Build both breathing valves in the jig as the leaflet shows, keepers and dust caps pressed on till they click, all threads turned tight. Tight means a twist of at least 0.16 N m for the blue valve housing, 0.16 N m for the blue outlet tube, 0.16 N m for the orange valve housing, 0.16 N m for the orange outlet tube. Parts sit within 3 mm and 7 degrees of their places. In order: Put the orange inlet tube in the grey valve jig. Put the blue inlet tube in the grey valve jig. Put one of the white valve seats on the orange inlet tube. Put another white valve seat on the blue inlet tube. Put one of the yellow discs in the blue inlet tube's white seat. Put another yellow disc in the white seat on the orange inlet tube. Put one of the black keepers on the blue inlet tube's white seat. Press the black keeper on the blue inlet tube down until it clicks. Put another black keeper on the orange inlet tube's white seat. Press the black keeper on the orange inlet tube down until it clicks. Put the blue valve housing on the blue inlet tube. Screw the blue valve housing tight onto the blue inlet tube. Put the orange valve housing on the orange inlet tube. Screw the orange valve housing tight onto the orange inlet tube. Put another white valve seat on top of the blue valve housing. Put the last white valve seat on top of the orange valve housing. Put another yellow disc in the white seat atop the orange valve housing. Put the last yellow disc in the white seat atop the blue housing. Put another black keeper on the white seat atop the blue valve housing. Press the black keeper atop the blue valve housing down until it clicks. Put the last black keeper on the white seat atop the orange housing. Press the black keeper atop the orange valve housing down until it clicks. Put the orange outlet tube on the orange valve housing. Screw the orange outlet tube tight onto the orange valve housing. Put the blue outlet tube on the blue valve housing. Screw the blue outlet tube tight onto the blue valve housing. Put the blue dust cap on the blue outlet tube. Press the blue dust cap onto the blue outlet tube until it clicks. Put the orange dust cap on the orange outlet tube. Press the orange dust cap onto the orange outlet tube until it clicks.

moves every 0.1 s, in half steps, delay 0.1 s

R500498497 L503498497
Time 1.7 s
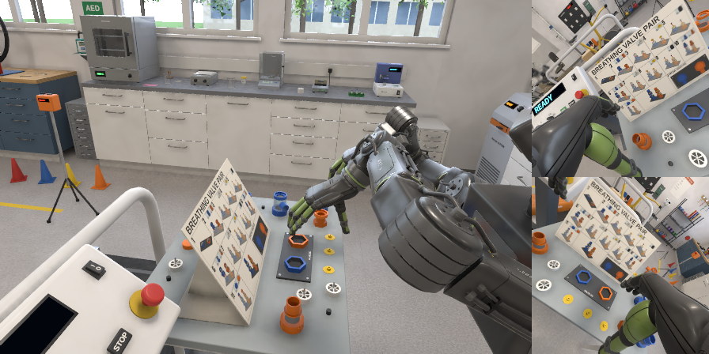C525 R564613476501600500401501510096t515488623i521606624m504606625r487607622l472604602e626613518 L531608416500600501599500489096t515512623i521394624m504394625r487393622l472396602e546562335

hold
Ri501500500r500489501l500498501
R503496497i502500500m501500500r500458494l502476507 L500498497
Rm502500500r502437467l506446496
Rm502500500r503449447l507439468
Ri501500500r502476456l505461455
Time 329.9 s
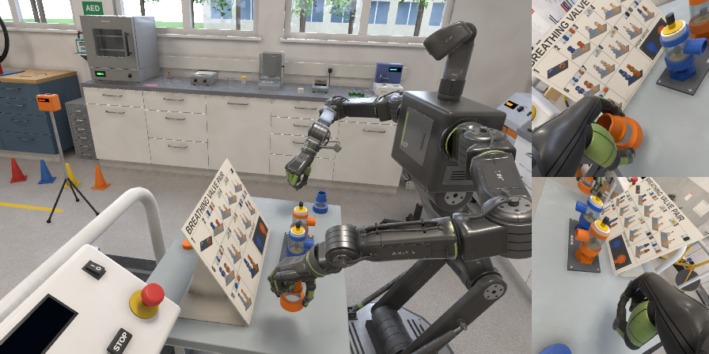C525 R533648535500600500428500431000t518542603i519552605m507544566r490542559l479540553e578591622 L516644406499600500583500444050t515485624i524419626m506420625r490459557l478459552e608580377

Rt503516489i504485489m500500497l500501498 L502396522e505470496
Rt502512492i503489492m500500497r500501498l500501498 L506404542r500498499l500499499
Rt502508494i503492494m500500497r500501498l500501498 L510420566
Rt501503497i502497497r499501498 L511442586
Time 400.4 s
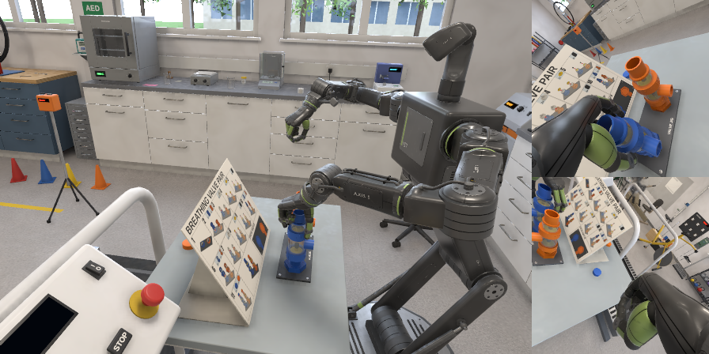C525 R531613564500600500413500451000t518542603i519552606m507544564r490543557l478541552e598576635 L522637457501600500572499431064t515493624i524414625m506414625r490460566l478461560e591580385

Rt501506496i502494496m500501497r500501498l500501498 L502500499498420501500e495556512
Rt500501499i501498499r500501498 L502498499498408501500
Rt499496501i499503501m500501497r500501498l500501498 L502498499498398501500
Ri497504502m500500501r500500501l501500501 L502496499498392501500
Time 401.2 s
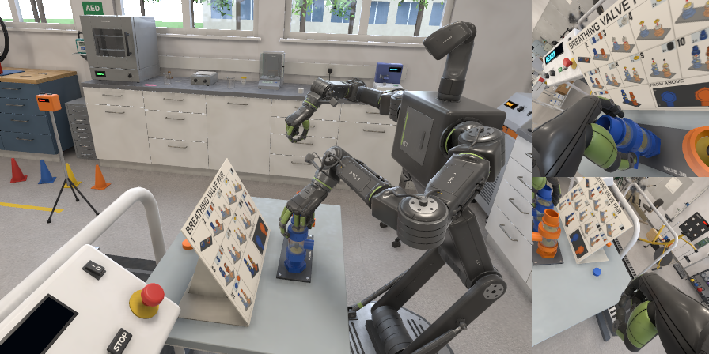C525 R531613564500600500413500451000t517541603i520552606m507544565r490542558l478541552e598575636 L523637458500600501578500563058t515488625i523416625m506416625r490460565l479461559e574595404

Rt504520486i505482486m500500497r500501498l500501498 L503498497499486498500t500502500i500501500m500501500r500500501l500500501
Rt503516489i504486489
Rt502511493i503489493 Lt500504500i500499500m500499500l500500501
Rt502507495i502493495m500501497r500501498l500501498 Lm500499500
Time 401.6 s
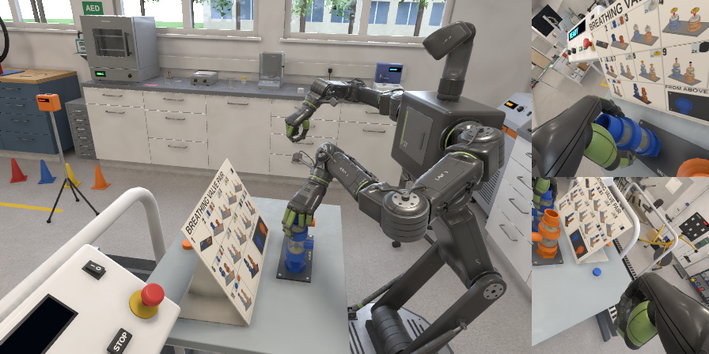C525 R531613564500600500413500451000t517542604i519552606m507544563r490543557l478542551e598575636 L523637458500600500569500572057t515489625i524418625m506417625r490460566l479461560e573595406

Rt501502498i501498498r500501498 Lt500497500i500504500m500503500
Rt500497501i500502501m500501497r500501498l500501498 Lt500495500i500505500m500505500e499492498
Rt500496502i500503502m500500501r499500500l501500500 Li500505500
Rt500497501m500499504r500499502l501499503 L502498496t500501500i500499500m500501500e497484497
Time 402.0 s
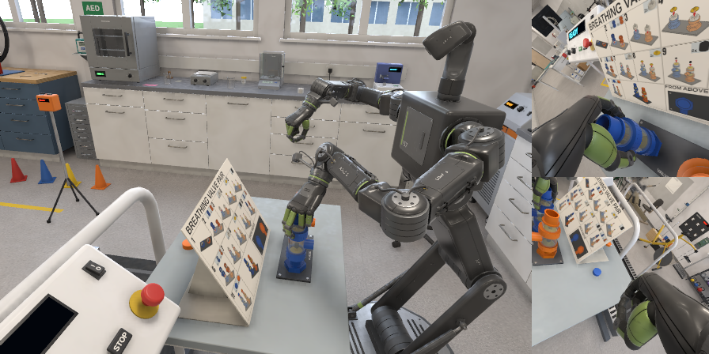C525 R531613565500600500413500451000t517540604i520553606m507545560r490544554l478543549e599575636 L523637458500600500570500572054t515488625i524420625m506420625r490460566l478461560e572594406

Rt501507496i501494496m500499506r500498504l501498504 L502500496500504500500t500493500i500503500m500502500r500500499l501500499e499482493
Rt503518488i504483487m500499505 L500498497500538500500t501485498i499507499m500506499r500500497l501500497e517480470
Rt505525481i506478480m500500502r500500501 L502500499502580499500t501478497i499510499m500509498
Rt504520485i505482485m500501497r500501498l500501498 L500500497502602499500i499510499r500500497l501500497
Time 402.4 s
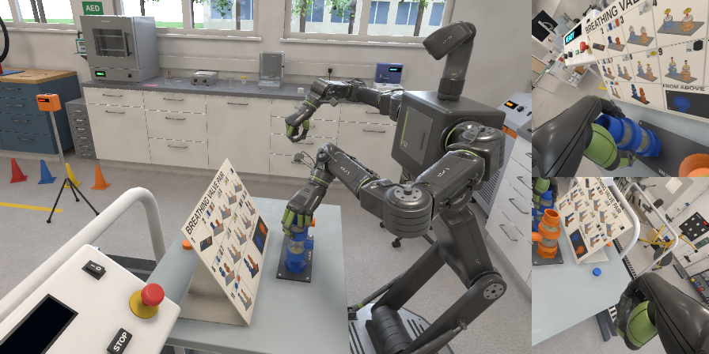C525 R531613565500600500413500451000t517541603i519552605m507544566r490542558l478541553e599575636 L523637458501600500583500556051t516487625i524420625m506421625r490460564l479461558e577589399

Rt503516489i504485489m500500497 L500500497502608499500t500479497i499512499m500511498r500500497l501500497
Rt502512492i503489492m500500497r500501498 L500500497503604500500
Rt502507495i502492495m500501497r500501498l500501498 L502500499503596500500t500479496m500510498r500500497l500500498
Rt501502498i501497498m500501497r500501498 L500500500502588499500r500500497l500500498e529478476
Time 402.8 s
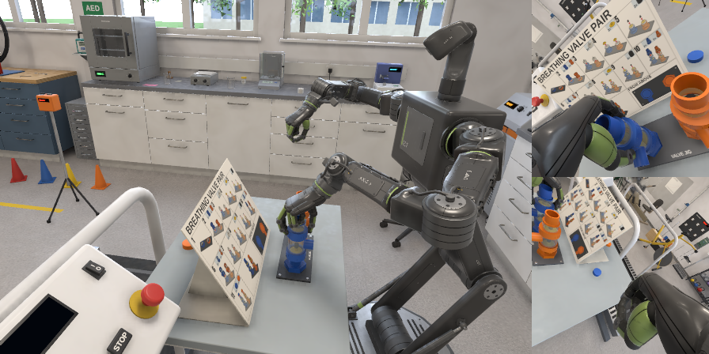C525 R531613564500600500413500451000t517542603i519552606m507544562r490543556l478542551e598575636 L523637457501600499598499482050t516487625i524421626m506422625r490460561l479461555e589586387

Rt500498501i500501501r499501498l500501498 L500500500502582499500e511464488
Rt500496502i500503502m500500501r499500500l500500501 L500500497503578500500r500499497l500499498
Rt500497501m500499504r500499502l501499503 L500498497503574500500
Rt501503498i501497498m500499506r500498504l501498504 L500498500502574499500
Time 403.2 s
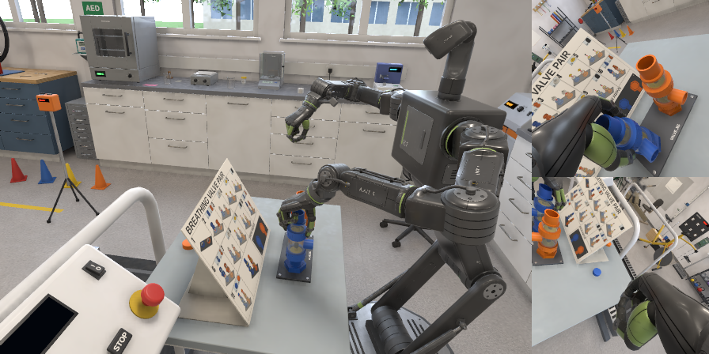C525 R531613564500600500413500451000t517539605i519554607m507545561r489544555l477543549e598575636 L522637457500600499570500429050t516486624i524421626m506422625r490460558l479460552e591581385

Rt502515490i503486490r500498504l501498504 L501498502502576499500
Rt504524482i505479481r500499502l501499502 L501498502500584500500i499511498r499499499l500499499e460512530
Rt504521484i505481484m500501498r500501498l500501498 L501498502500594500500
Rt503517488i504485488m500500497l500501498 L501498502500604500500
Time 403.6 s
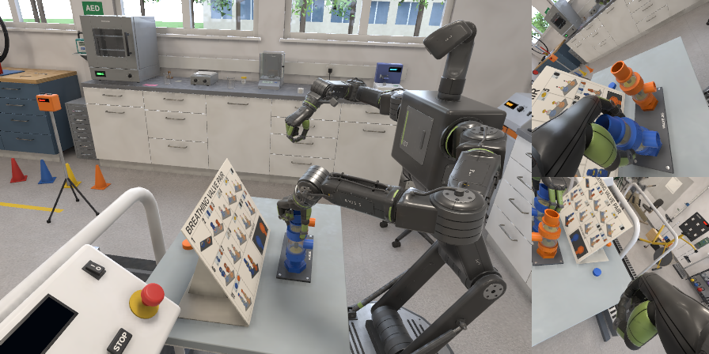C525 R531613564500600500413500451000t517542603i519552605m507544566r490542559l478541553e598576636 L522637458500600500518500402050t516486624i524421625m506422625r490459557l478459551e583584392

Rt502512492i503488492m500500497l500501498 L503498503500608500500r500498499l500499500e430508573
Rt502508495i503492495m500500497r500501498l500501498 L504498502500610500500
Rt501503498i502496498r500501498 L503498500499610498500e433492588
Rt501498500i501501500m500501497r500501498l500501498 L503498500497586500500t500489499i500506500m500505499r500501500
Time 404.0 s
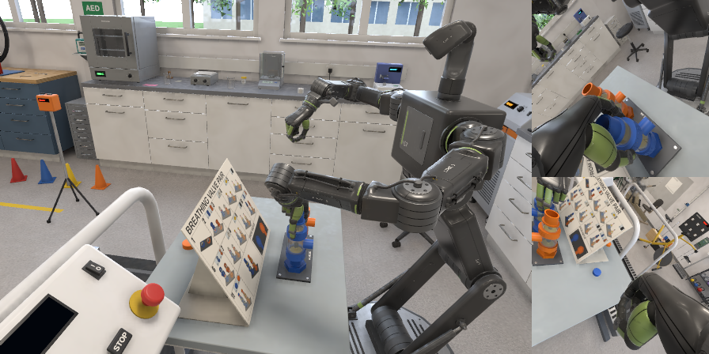C525 R531613564500600500413500451000t517542603i519552606m507545562r490543556l478542550e599575636 L522638458500600501441501419050t516486624i524421625m506422625r490457556l478458551e569585408

Rt500496501i500504501m500501499l500500499 L503496500498542501500t500501500i500501500m500501500
Rm500500503r500499502l501499502 Lt500502500i500498500m500498500
Rt500502499i500498499m500499506r500498504l501498504 Lt500504500i500496500m500496500
Rt502515491i503486491r500498504 Lt499505500i500493500m500492500r500501502l500501502
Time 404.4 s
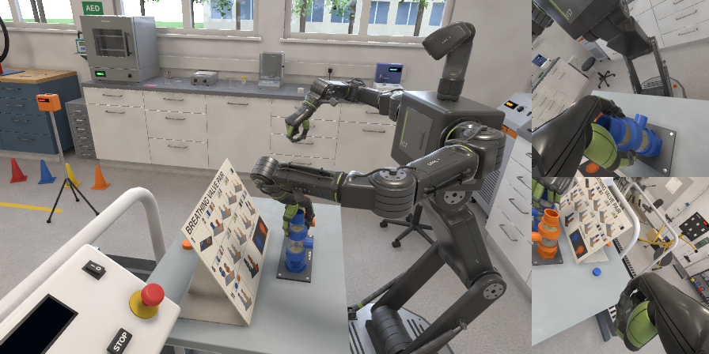C525 R531613565500600500413500451000t518538604i520555607m507545562r490543555l478542550e599575636 L523637459500600500421500439054t516489625i524420625m506420625r490458556l478458551e566584412

Rt504524482i505478482r500500502 Lr500501506
Rt504521485i505481485m500500498r500501498l500501499 Lt499502500m500496500l501502506
Rt503516488i504485488l500501498 Ll501501504
Rt503512492i504488492m500500497 Lr500500502l500500503
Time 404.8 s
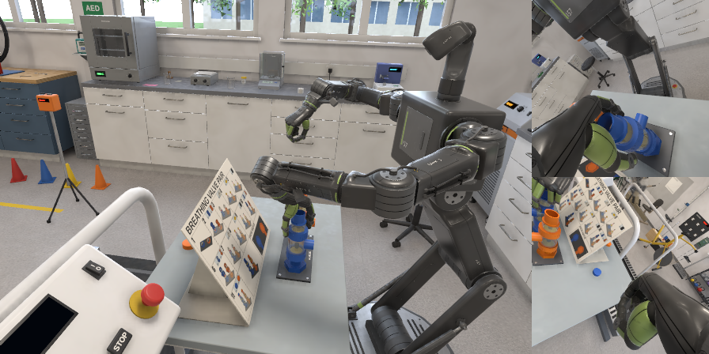C525 R531613564500600500413500451000t517542603i519552606m507545564r490543557l478541552e599575636 L522637458500600500421500439065t515493625i524414625m506413625r490459561l478460555e566584412

Rt502508494i503492494m500500497r500501498l500501498 Lr500500502l500500502
Rt501503497i502496497r500501498l500501498 L503498497500476500500r500500502
Rt500499500i501501500m500501497r500501498 L502498496498432501500r500500502
Rt500496502i500504502m500501499r499501499 L502500496498402501500r500500502l501500501e553500426
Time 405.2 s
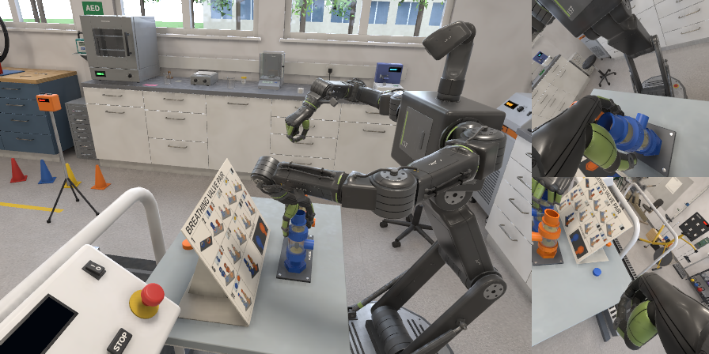C525 R531613565500600500413500451000t518541603i520552605m507545561r490544555l478543550e599575636 L522637459500600500430500428065t515493625i524413625m506413625r490459564l478460558e569585407

Rm500500502r500499502l501499502 L502498496501392502500
Rt500502499i500498499m500499505r500498504l501498504 L502498496501392502500
Rt502514490i503486490m499499506r500498504 L503498497501394502500l500501501
Rt504524482i505478482m500500503 L502498499501400502500e553478451
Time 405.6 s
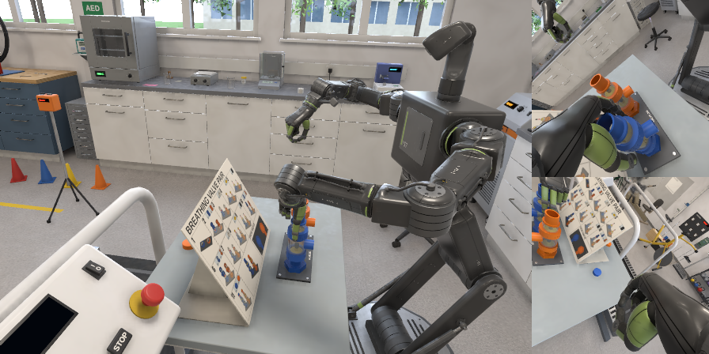C525 R531613564500600500413500451000t518540604i520553606m507544564r490542557l478541552e599575636 L522638457500600499503499400065t515493625i524413625m506413625r490459565l479460559e583584391

Rt504521484i505481484m500501499r500501498l500501499 L503498500501414502500
Rt503517488i504485488m500500497l500501498 L503496500501424502500
Rt503513491i504488491m500500497 L504498499500428500500
Rt502508494i503492494m500500497r500501498l500501498 L504500499500428500500e514506491
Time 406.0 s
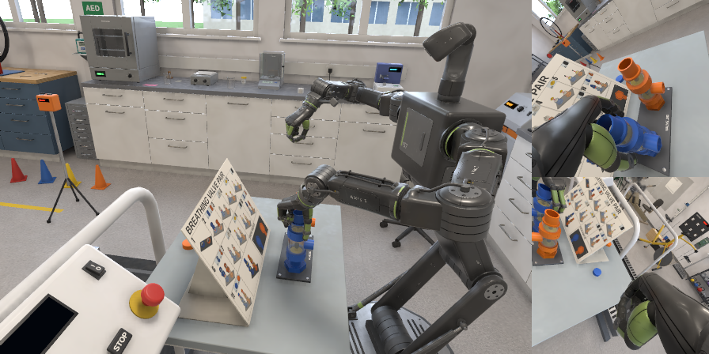C525 R531613564500600500413500451000t517542603i519552605m507545563r490543556l478542551e598576635 L522637457500600499561499421065t515493625i524413625m506413625r490459565l479461560e590580385

Rt501503497i502496497m500501497r500501498l500501498 L503498500500428500500e506534501
Rt501499500i501500500r500501498 L502498499498422501500e498554510
Rt500496502i500504502m500501499r499501498l500501499 L503498497498410501500e482554522
Rt500496502m500500503r500499501l501499502 L502498499498398501500
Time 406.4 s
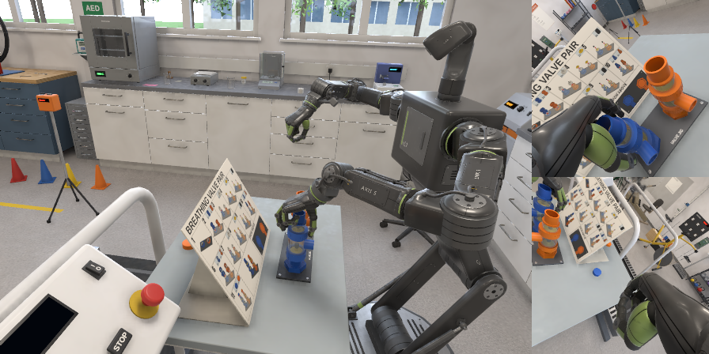C525 R531613564500600500413500451000t518541603i521552605m507546560r490544554l478543549e598575636 L523638457501600500594499467065t515493625i524413625m506413625r490459565l479461560e590589387

Rt500499500i500500501m500499505r500498504l501498504 L502498499498392501500
Rt502512492i503488492m500498506r500498505 L503498500498390501500t500499500m500501500
Rt504523484i505479483m500499503r500499503 L503498500498390501500t500493500i499503500m500504500l500500499e430524578
Rt504522484i506481484m500500499r500501499l500501499 L503498500496408501500t500499500i500501500m500501500l501500500e439506571
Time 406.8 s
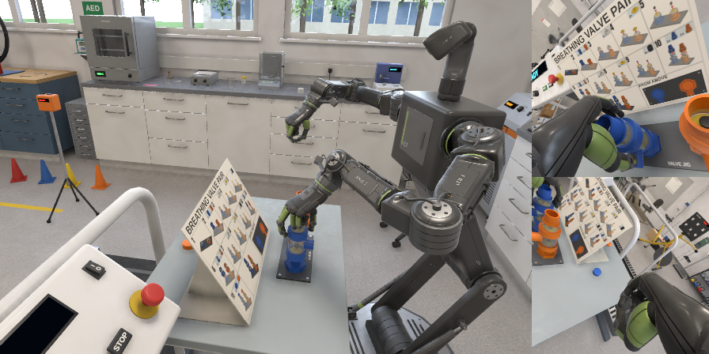C525 R531613564500600500413500451000t518541603i519552605m507544565r490542558l478541553e598575635 L523638457500600501589499546064t515493625i524413625m506414625r490459565l479461560e577595400

Rt503518488i505484488m500500497r500501497l500501498 L504496499496450501500t500492500i500505500m500504500r500500499l500500499
Rt502513491i503487491m500500497 Lt501484499i500509500m500508499r500500497l501500497
Rt502509494i503491494m500500497r500501498l500501498 L503500497t501481497i499510499m500510498
Rt501504497i502495497m500501497r500501498l500501498 Lt500504500i500499500m500498500r500500502l500500501
